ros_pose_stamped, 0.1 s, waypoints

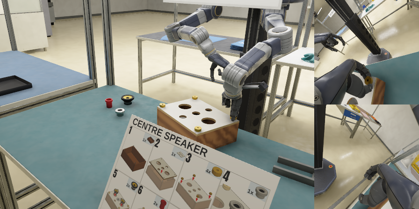R 345 163 1003, 0 0 -100, -67 74 0, 50, tips 14 14 124, 23 79 125, 6 80 125, -10 40 66, -22 39 59. L 487 391 937, 0 0 -100, 78 63 0, 18, tips 15 -30 124, 24 -63 126, 7 -63 125, -10 -43 56, -22 -42 51. Base. Camera 1300 1060 1433, -50 -76 -41, -84 55 1
right_pose: {position: {x: 0.3450, y: 0.1632, z: 1.0029}, orientation: {x: -0.360, y: 0.933, z: -0.001, w: 0.000}}
right_gripper: {position: 0.0503}
right_thumb: {thumb_x: 0.0144, thumb_y: 0.0141, thumb_z: 0.1241}
right_index: {index_x: 0.0235, index_y: 0.0793, index_z: 0.1251}
right_middle: {middle_x: 0.0063, middle_y: 0.0795, middle_z: 0.1254}
right_ring: {ring_x: -0.0100, ring_y: 0.0402, ring_z: 0.0660}
right_little: {little_x: -0.0218, little_y: 0.0391, little_z: 0.0592}
left_pose: {position: {x: 0.4870, y: 0.3911, z: 0.9373}, orientation: {x: 0.430, y: 0.903, z: -0.001, w: 0.001}}
left_gripper: {position: 0.0183}
left_thumb: {thumb_x: 0.0148, thumb_y: -0.0296, thumb_z: 0.1243}
left_index: {index_x: 0.0243, index_y: -0.0628, index_z: 0.1262}
left_middle: {middle_x: 0.0070, middle_y: -0.0630, middle_z: 0.1250}
left_ring: {ring_x: -0.0101, ring_y: -0.0433, ring_z: 0.0559}
left_little: {little_x: -0.0219, little_y: -0.0419, little_z: 0.0512}
base: {forward: 0.0000, left: 0.0000, turn_left: 0.000}

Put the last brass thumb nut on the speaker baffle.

right_pose: {position: {x: 0.3451, y: 0.1629, z: 1.0029}, orientation: {x: -0.360, y: 0.933, z: -0.001, w: 0.000}}
right_gripper: {position: 0.0514}
right_thumb: {thumb_x: 0.0145, thumb_y: 0.0138, thumb_z: 0.1239}
right_index: {index_x: 0.0244, index_y: 0.0800, index_z: 0.1254}
right_middle: {middle_x: 0.0072, middle_y: 0.0796, middle_z: 0.1256}
right_ring: {ring_x: -0.0100, ring_y: 0.0402, ring_z: 0.0661}
right_little: {little_x: -0.0216, little_y: 0.0391, little_z: 0.0592}
left_pose: {position: {x: 0.4879, y: 0.3924, z: 0.9372}, orientation: {x: 0.374, y: 0.927, z: 0.000, w: 0.001}}
left_gripper: {position: 0.0042}
left_thumb: {thumb_x: 0.0148, thumb_y: -0.0306, thumb_z: 0.1243}
left_index: {index_x: 0.0243, index_y: -0.0624, index_z: 0.1262}
left_middle: {middle_x: 0.0070, middle_y: -0.0631, middle_z: 0.1250}
left_ring: {ring_x: -0.0102, ring_y: -0.0436, ring_z: 0.0556}
left_little: {little_x: -0.0212, little_y: -0.0410, little_z: 0.0520}
base: {forward: 0.0007, left: 0.0000, turn_left: 0.000}
